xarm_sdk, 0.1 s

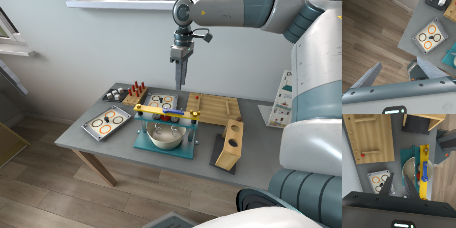R 585 -261 264, 0 1 -100, -67 74 1, 36. L 679 387 312, 0 0 -100, 0 -100 0, 128. Base. Head -22 44. Camera 132 -31 566, 66 -27 -70, -37 -93 0
right.set_servo_cartesian([585.0, -261.0, 263.7, 179.6, 0.2, -137.8])
right.set_gripper_position(238)
left.set_servo_cartesian([678.8, 386.7, 311.7, 180.0, 0.1, 0.1])
left.set_gripper_position(850)
base.move(0.0, 0.0, 0.0)
head.move(-22.0, 43.9)

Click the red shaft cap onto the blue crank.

right.set_servo_cartesian([621.6, -312.8, 238.2, 180.2, -0.1, -144.3])
left.set_servo_cartesian([678.7, 386.9, 311.8, 180.0, 0.1, 0.1])
base.move(-0.1, 0.0, 0.0)
head.move(-21.8, 43.9)
